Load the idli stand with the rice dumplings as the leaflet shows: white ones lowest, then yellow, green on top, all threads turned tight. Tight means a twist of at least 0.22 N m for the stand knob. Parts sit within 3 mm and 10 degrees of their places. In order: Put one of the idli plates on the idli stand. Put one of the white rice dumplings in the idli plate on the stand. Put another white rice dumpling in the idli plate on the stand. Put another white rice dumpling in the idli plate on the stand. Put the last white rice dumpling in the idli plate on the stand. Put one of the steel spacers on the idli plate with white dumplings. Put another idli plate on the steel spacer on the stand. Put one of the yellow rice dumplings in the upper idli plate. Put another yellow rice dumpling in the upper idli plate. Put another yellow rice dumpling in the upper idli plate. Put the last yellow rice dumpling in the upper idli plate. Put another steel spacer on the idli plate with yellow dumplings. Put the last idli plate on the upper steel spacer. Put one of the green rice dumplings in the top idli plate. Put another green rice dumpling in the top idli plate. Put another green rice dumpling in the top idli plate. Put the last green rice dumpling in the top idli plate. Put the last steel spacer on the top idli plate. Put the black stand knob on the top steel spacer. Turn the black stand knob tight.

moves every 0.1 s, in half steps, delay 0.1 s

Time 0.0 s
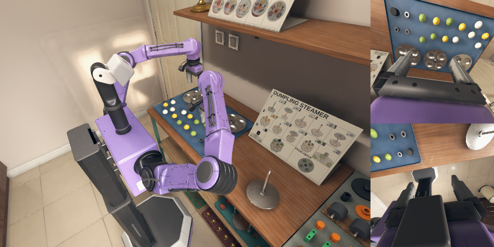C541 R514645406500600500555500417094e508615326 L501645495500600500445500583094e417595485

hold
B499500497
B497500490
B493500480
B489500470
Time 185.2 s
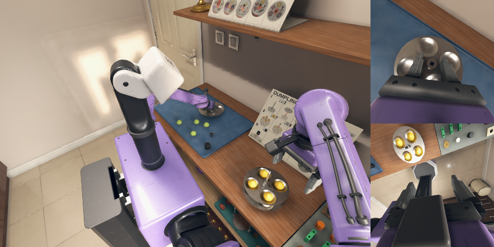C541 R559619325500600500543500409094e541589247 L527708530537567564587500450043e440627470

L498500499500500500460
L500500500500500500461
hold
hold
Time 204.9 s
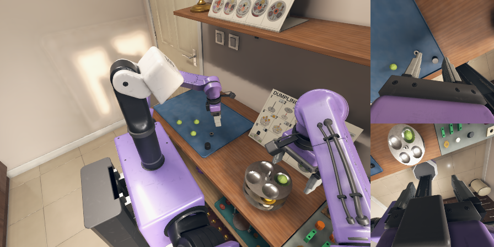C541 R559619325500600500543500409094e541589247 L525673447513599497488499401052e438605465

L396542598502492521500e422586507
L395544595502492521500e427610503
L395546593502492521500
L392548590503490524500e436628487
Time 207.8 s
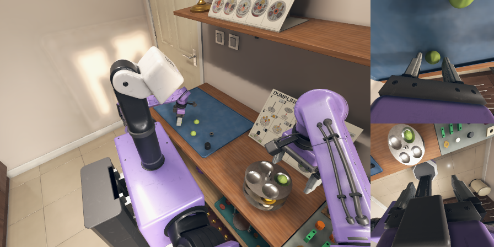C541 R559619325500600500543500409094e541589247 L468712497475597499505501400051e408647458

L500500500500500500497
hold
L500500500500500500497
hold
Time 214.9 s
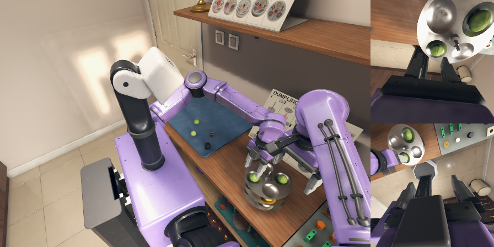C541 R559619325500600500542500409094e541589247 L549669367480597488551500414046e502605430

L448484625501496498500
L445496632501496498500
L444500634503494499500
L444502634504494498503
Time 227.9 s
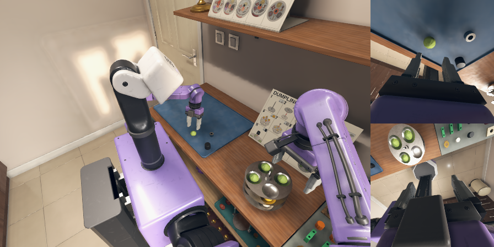C541 R559619326500600500542500409094e541589247 L492698465487597479584500446052e417633465

hold
hold
hold
L497516501
L498532503
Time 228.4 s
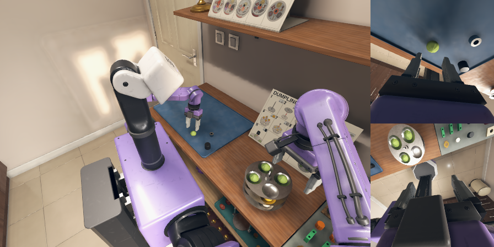C541 R559619325500600500542500409094e541589247 L491700467487597480585500447052e417634465

L498546503
L499550502
L499548502
L500542500
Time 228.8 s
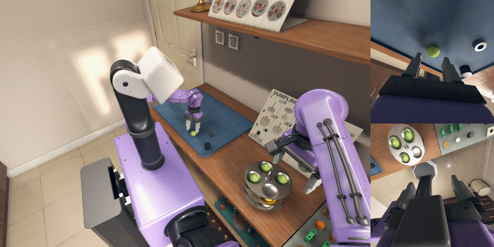C541 R559619325500600500543500409094e541589247 L491706467486597480584501446052e418633465

L500528500
hold
L500504500
L498502499498500499497
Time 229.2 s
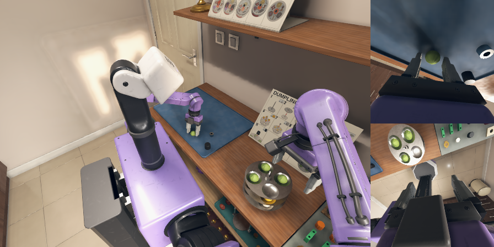C541 R559619325500600500543500409094e541589247 L491712467486597480584501447052e420632466

L498500499498500499496
L500500500500500500497
hold
L500500500500500500497
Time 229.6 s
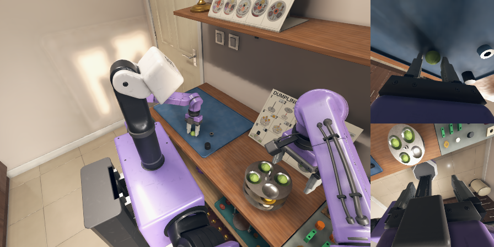C541 R559619325500600500543500409094e541589247 L491712467487597479584500447046e419632466

hold
L500500500500500500497
hold
L500500500500500500497
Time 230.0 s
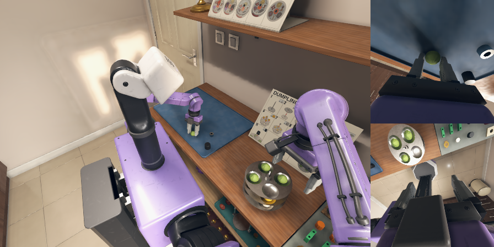C541 R559619325500600500542500409094e541589247 L491712467487597479584500447040e419632466

hold
L500500500500500500497
hold
hold
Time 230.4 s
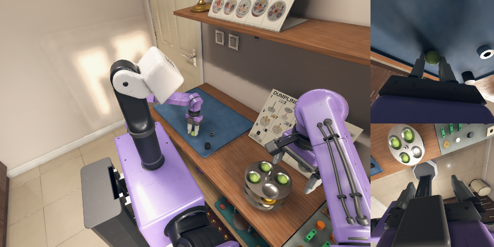C541 R559619325500600500543500409094e541589247 L491712467487597479584500446036e419632466

L500500500500500500497
hold
hold
L500478500500500500497
L501454498
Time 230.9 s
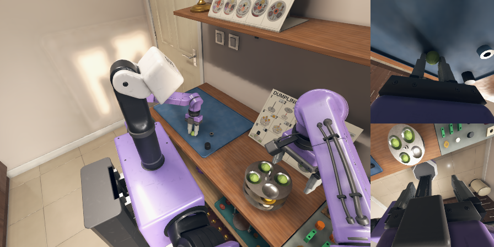C541 R559619325500600500543500409094e541589247 L491712467487597479584500447033e419632466

L507420490
L514398476
L530394450500502500497
L547404425500504500500
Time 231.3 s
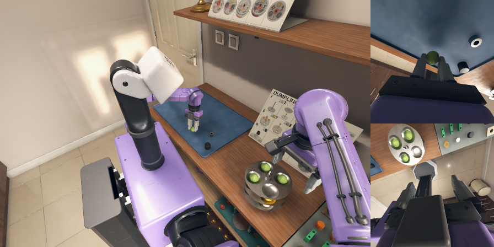C541 R559619326500600500542500409094e541589247 L492699465487597479585500447031e417633465

L561420404499506502500
L569434392499506502500
L573450383499506502500e592430515
L576460380500506500500
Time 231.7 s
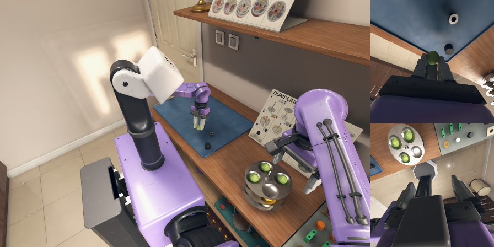C541 R559619325500600500542500409094e541589247 L502686450486597480583500444030e424626467

L578470376498506499500
L579478375498506499500
L578486376
L576492382498504499500
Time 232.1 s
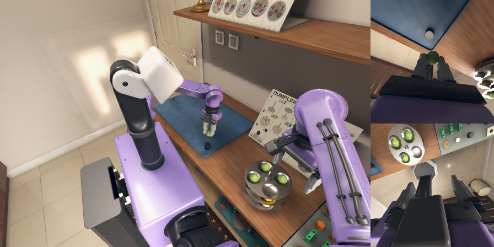C541 R559619325500600500543500409094e541589247 L514681431485597481581501441030e442615468

L563496402
L547498425497502498500
L529498454
hold
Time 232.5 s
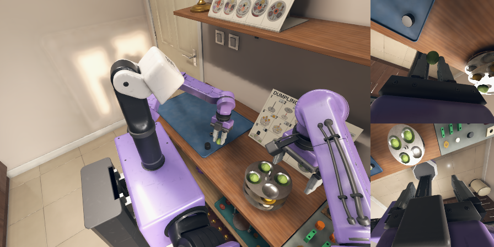C541 R559619325500600500543500409094e541589247 L524681416485597481580501440030e459610465

L506500492498500499500
hold
hold
hold
B500500495
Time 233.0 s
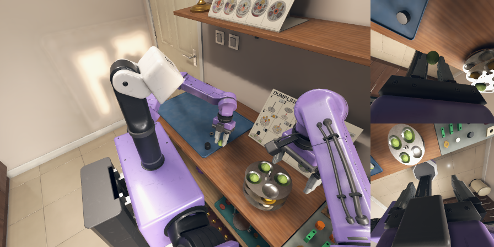C541 R559619325500600500543500409094e541589247 L525681414485597481580500440030e461609464

B500500481
B500500464
R501500496 B500500455
B500500460
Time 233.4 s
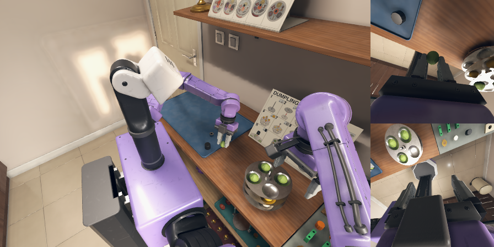C541 R558619321500600500538500407094e537589243 L529681411485597481577500436030e468609464

B500500476
hold
R497498508
hold
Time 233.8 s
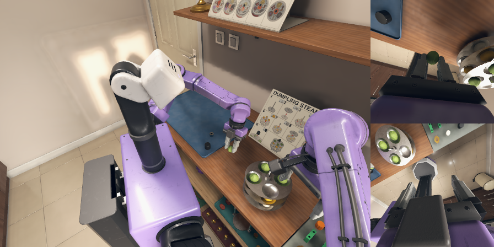C541 R557619311500600501530501405094e529589236 L535680403483597483571500430030e478609462

hold
hold
hold
R500500500
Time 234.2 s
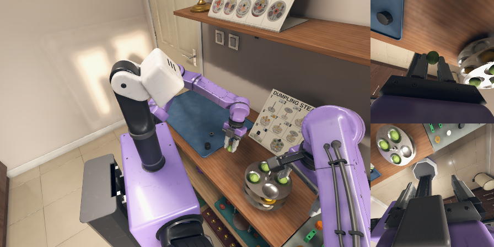C541 R557619312500600500531500405094e529589237 L535681404483597482571500430030e478609462

hold
L499500502
hold
hold
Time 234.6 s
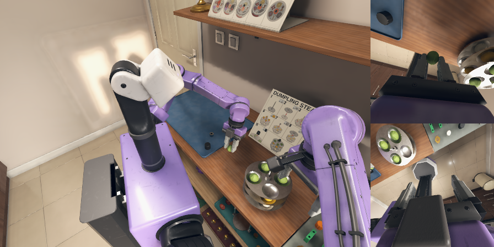C541 R557619312500600500531500405094e529589237 L535681404483597482571500430030e478609462

L499490484
L497480466
L497464437500502500500
L499454414500504500500
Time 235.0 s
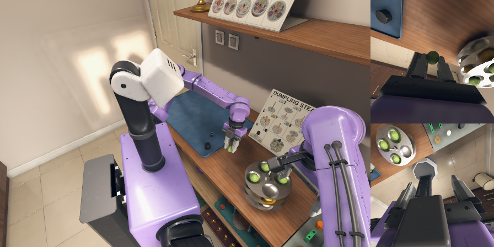C541 R557619312500600500531500405094e529589237 L535679403483597482572500430030e478609462

L505448394500506500500
L515446384
L528452378500504500500
L541458380500506500500
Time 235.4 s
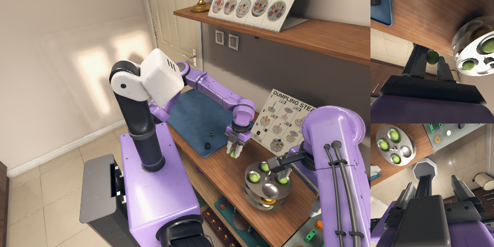C541 R557619312500600500531500405094e529589237 L535672387483597483570500428030e487604455

L557470382
L571480386498506499500
L582490391
L588496398498504499500
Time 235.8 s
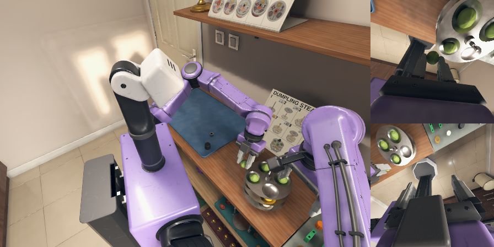C541 R557619312500600500531500405094e529589237 L543666368482597484568501426030e501600441

L589504403498504499500
L582512413498504499500
L563524434
L541532458499502497500
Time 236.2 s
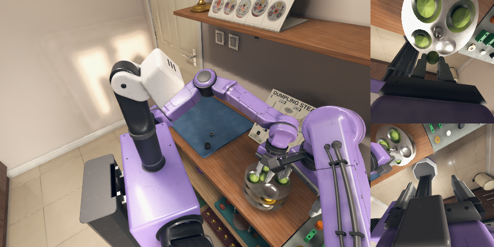C541 R557619312500600500531500405094e529589237 L557666352481597485566501425030e513602424

L522528481
hold
hold
hold
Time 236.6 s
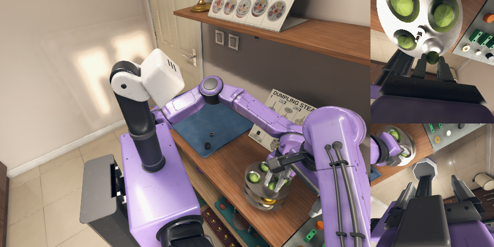C541 R557619312500600500531500405094e529589237 L562670347482597485565500424030e516605417

hold
L497514501
L497530501
L496540502
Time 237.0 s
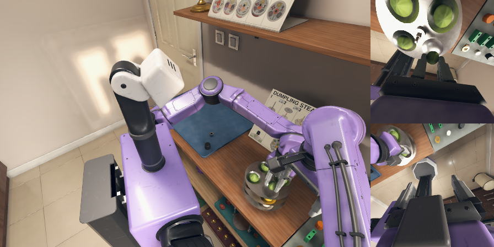C541 R557619312500600500531500405094e529589237 L563671347482597485565500424030e517606417

L499542502
L499534502
L500526500499500502513
hold
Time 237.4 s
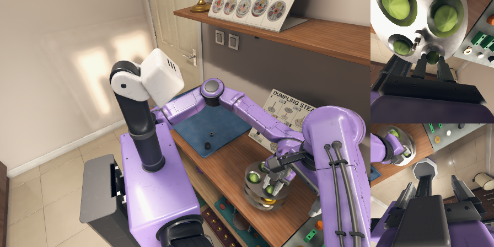C541 R557619312500600500531500405094e529589237 L562677347482597484565500424030e517609418

hold
hold
L499498502
L499480502
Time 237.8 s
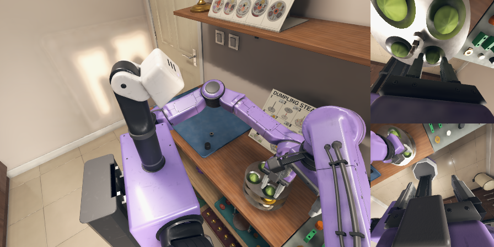C541 R557619312500600500531500405094e529589237 L562679347481597484565500424043e518610418

L499458502
L497424508
L494404520500502500500
L479412551500510500500
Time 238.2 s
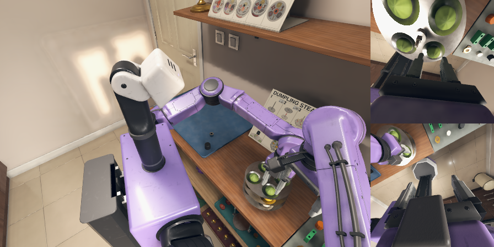C541 R557619312500600500531500405094e529589237 L562672348481597484565500424043e517607418

L464438587500520500500
L453466618500528500500
L450486633500530500500
L448496639500532500500
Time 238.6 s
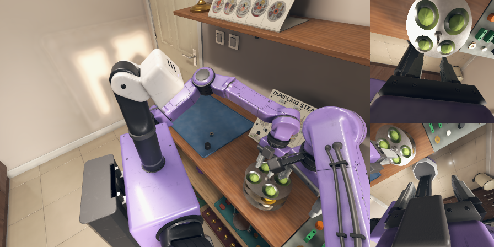C541 R557619312500600500531500405094e529589237 L557661361480597486557499418043e510600427

L446502638502532501497
L445508637502532501500
L446512635501532503500
L447520636501532503500
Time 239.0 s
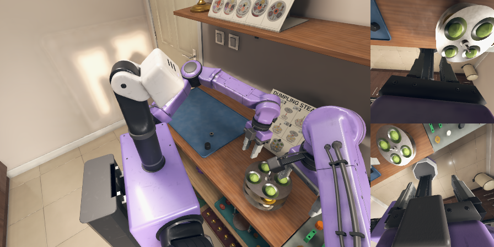C541 R557619312500600500531500405094e529589237 L548662383479597489542499409040e499599443

L447528636501532503500
L447536636502532501500
L448544632502532501500
L447550629502532501500
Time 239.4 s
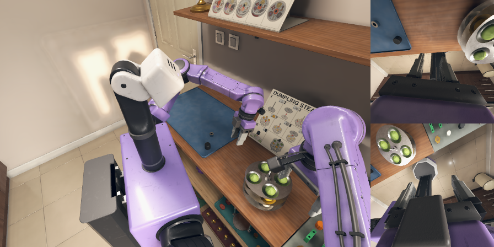C541 R557619312500600500531500405094e529589237 L540666405477597493525499403040e485600454

L450556626502532501500
L451562624502530501500
L454568624502530501500
L453572621502530501500
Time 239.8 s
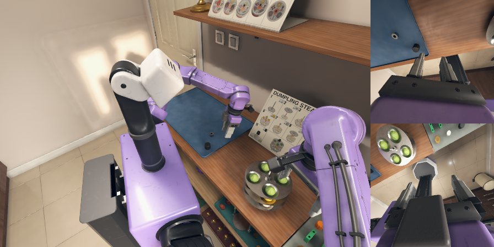C541 R557619312500600500531500405094e529589237 L532675426476597497509499400040e473604462

L453576621502530501500
L454576619502530501500
L454578619502530501500
L458576614503530499500
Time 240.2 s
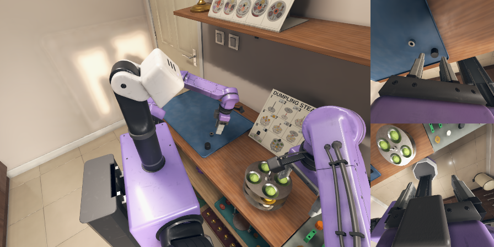C541 R557619312500600500531500405094e529589237 L525687445476597501492499400040e462611467

L460576604503528499500
L469568581503522499500
L478560553502514501500
L488540528502508501500
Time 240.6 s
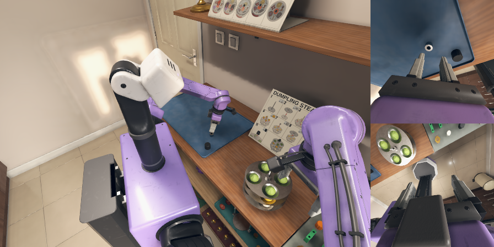C541 R557619312500600500531500405094e529589237 L519698461476597505478499402040e454617469

hold
hold
L499502502
hold
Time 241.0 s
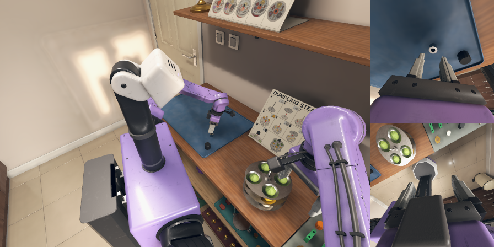C541 R557619312500600500531500405094e529589237 L518702463476597506476500403040e454618469

hold
L500516500
L500530500
L498544499499500497500
L500548500
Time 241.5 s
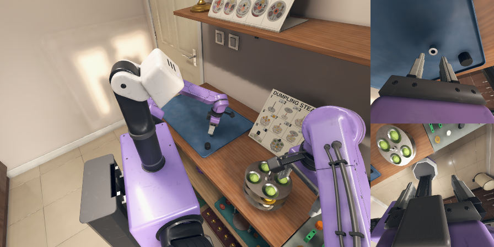C541 R557619312500600500531500405094e529589237 L518705463476597506476500403040e454618469

L500546500
L500542500
L500528500
hold
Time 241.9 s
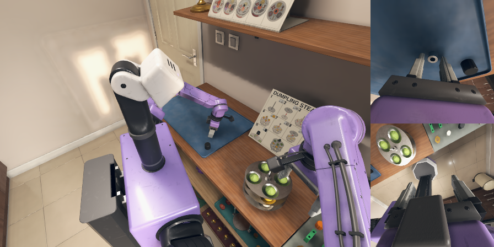C541 R557619312500600500531500405094e529589237 L518712463477597506476500403040e456620470

L500504500500500500500
L500500500500500500460
hold
hold
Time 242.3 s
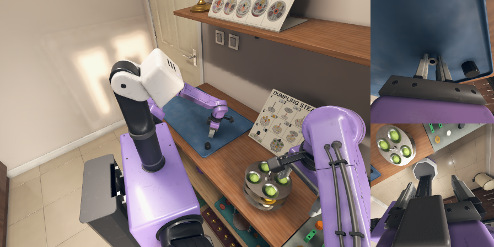C541 R557619312500600500531500405094e529589237 L518713463477597506476500403023e457620470

hold
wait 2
L498480499
L499456497
L504422491
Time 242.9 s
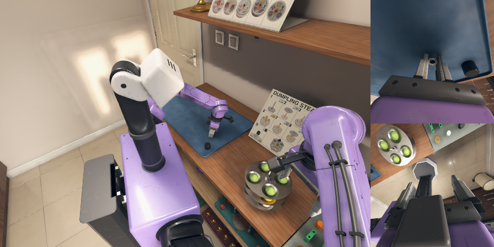C541 R557619312500600500531500405094e529589237 L518712463477597506476500403023e457620470

L509396480
L519388455
L532392429
L542402407
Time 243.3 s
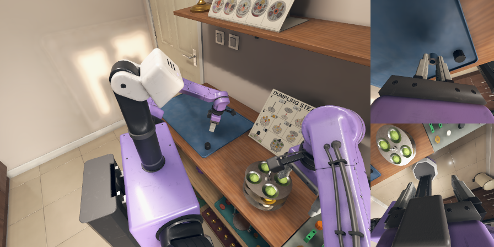C541 R557619312500600500531500405094e529589237 L520696459478597506476500403023e453617469

L547410396
L549414390
L549416390
L548420388499502502500
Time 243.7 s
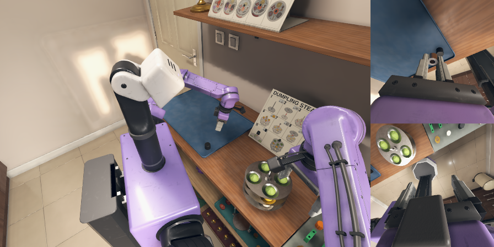C541 R557619312500600500531500405094e529589237 L528681443477597506476501403023e462608466

L551424384
L553430381
L557434379
L556442376498500499500
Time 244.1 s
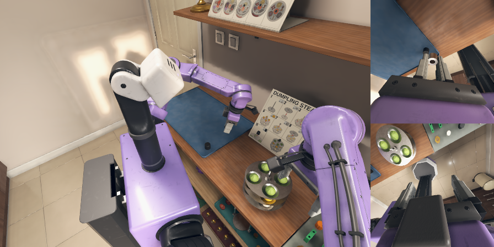C541 R557619312500600500531500405094e529589237 L536669424476597507475500403023e474600460

L556450373
L558460370
L559468368
L560478367
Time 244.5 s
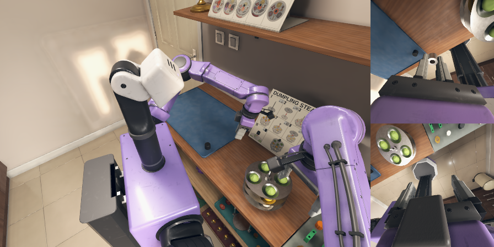C541 R557619312500600500531500405094e529589237 L545661404476597507475500403023e488594449

L561488365
L561494365498502499500
L561500365
L559504368
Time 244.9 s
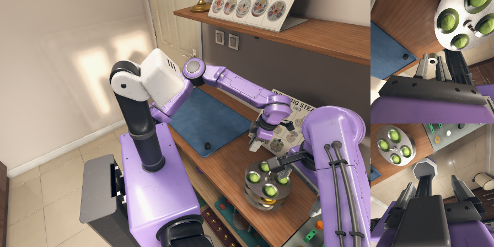C541 R557619312500600500531500405094e529589237 L555658383476597507474500403023e502593434

L555512378
L543524406
L529534437
L514530469
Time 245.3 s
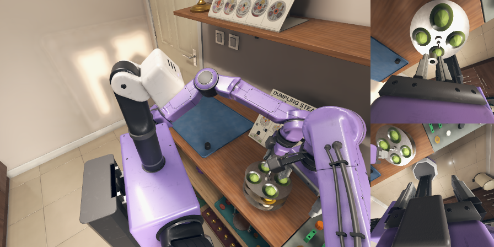C541 R557619312500600500531500405094e529589237 L563661364476597507474500403023e512596417

hold
hold
hold
hold
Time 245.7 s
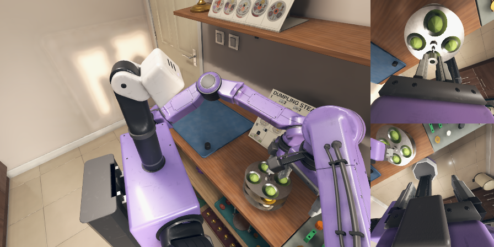C541 R557619312500600500531500405094e529589237 L564664362477597506474500403023e515599414

hold
L500504500
L501510498
L501518498
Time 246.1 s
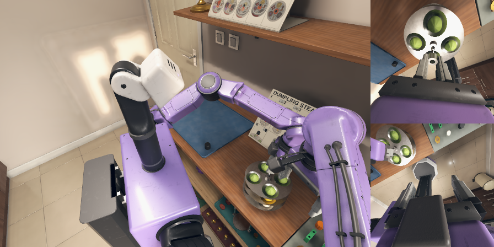C541 R557619312500600500531500405094e529589237 L564664362477597506474500403023e515599414

L501522498
L500526500
L500528500
L500530500
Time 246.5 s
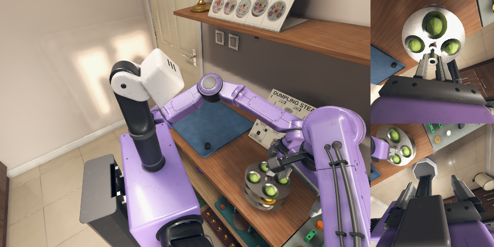C541 R557619312500600500531500405094e529589237 L564668362477597506474500403023e515601414

L500530500
L500530500
L500526500
L500520500
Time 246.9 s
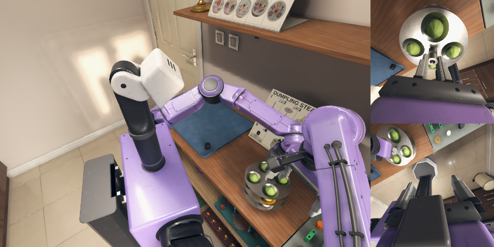C541 R557619312500600500531500405094e529589237 L564672362477597506474500403023e516603414

hold
hold
hold
hold
L501500498500500500511
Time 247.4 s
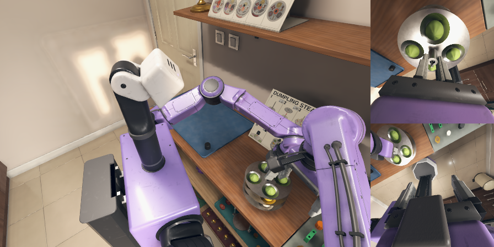C541 R557619312500600500531500405094e529589237 L564674362477597506474500403023e517604414

hold
hold
hold
L499490502
L499472502
